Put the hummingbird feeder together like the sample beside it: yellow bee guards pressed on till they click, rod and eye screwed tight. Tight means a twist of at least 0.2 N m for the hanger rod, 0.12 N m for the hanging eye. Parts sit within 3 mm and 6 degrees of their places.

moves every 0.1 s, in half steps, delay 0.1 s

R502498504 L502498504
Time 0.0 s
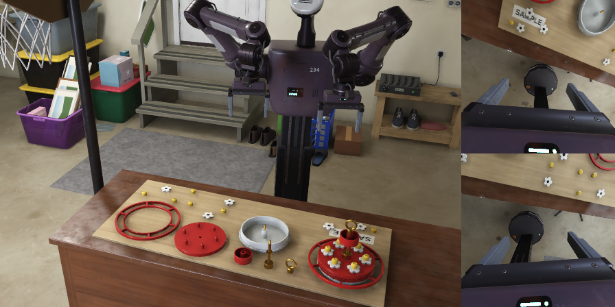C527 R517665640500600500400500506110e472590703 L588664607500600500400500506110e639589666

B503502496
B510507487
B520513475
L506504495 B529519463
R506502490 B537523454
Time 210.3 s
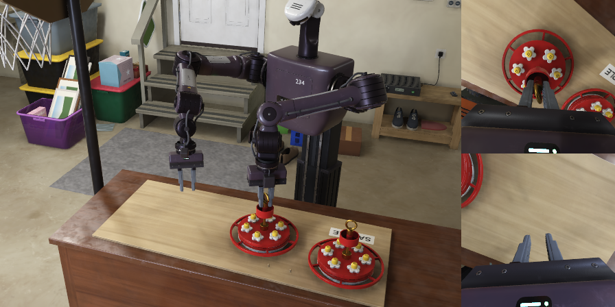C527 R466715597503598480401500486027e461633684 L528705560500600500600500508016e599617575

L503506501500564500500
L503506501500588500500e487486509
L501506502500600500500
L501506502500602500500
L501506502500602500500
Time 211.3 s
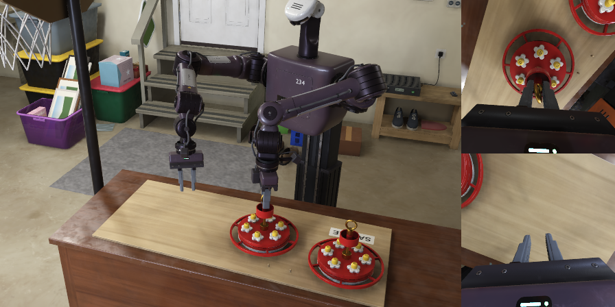C527 R466715597503598480401500486027e461633684 L528705560500600500490500400016e598612578

L502506504500602500500
L502506504500602500500e492506497
L502506504500602500500
L502506504500596500500
L502504504500562500500
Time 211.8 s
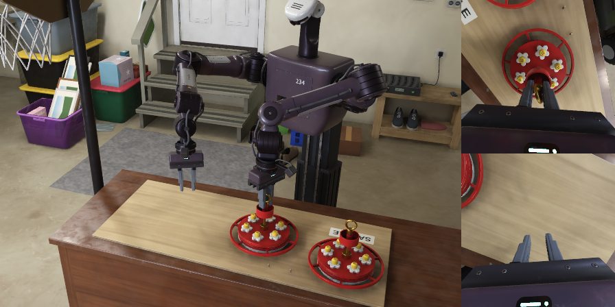C527 R466715597503598480401500486027e461633684 L528705560500600500414500448017e598611578

hold
hold
hold
L502504504500506500523
hold
hold
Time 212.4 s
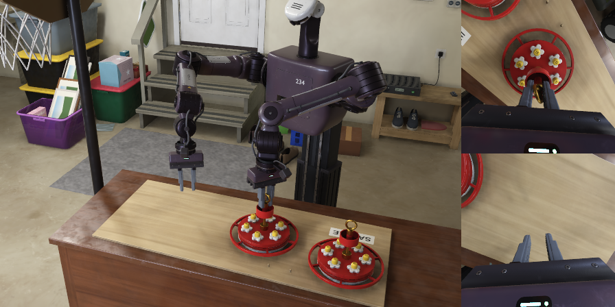C527 R466715597503598480401500486027e461633684 L528705560500600500410500456017e598610578

hold
hold
hold
hold
hold
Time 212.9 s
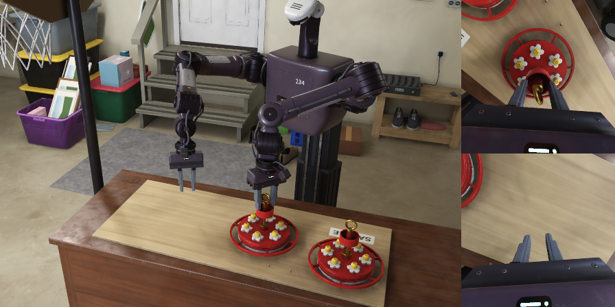C527 R466715597503598480401500486027e461633684 L528706560500600500409500458040e598610578

L502486504
L501466502
L501452502
L502448504
L501444515
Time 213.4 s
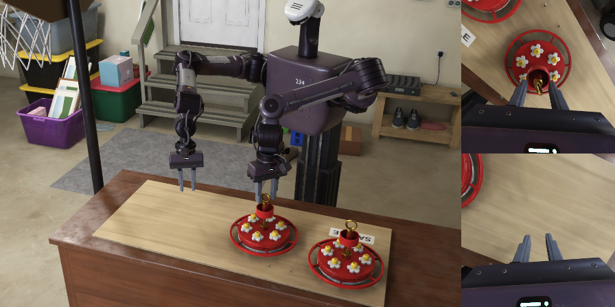C527 R466715597503598480401500486027e461633684 L528697560499600500409499458040e599607580

L501442536
L500450561
L497464585
L496480599
L496490604
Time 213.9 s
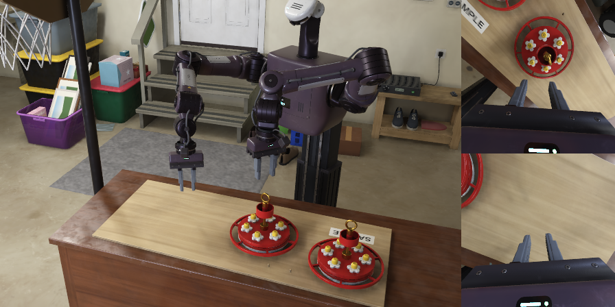C527 R466715597503598480401500486027e461633684 L527686578499600500409499458040e602601584

L496496601
L496502601
L497512603
L498522600502500499500e464500510
L497540590
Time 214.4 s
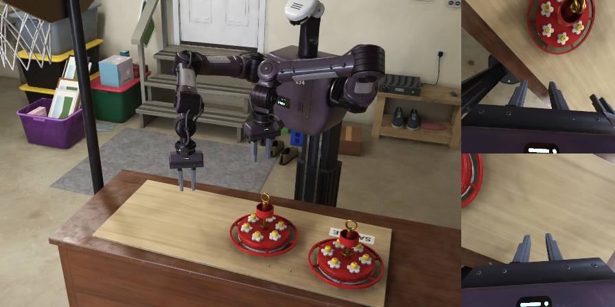C527 R466715597503598480401500486027e461633684 L526688605500600500409500458040e597600586

L497560572
L500566547
L501558524
L502538508
hold
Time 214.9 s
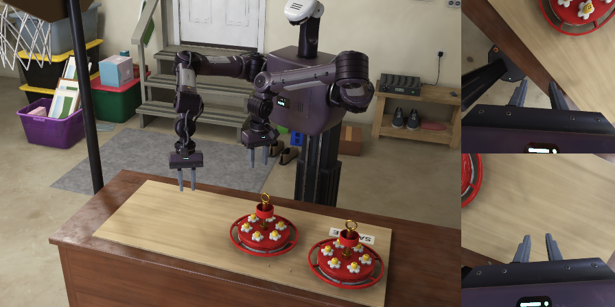C527 R466715597503598480401500486027e461633684 L525703616500600500409500458040e587606584

hold
hold
hold
hold
L502500499
